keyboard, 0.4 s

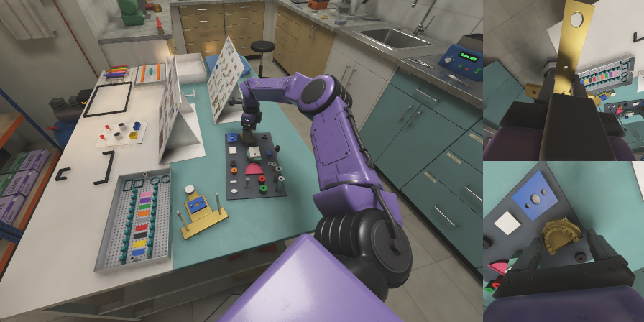R 38 561 655, 0 100 0, 33 0 95, 87. L -547 284 78, 0 100 0, 33 0 94, 34. Base. Head -40 49. Camera 600, 0 75 66, 100 0 0

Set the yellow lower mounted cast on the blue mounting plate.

R> f4 L> x8
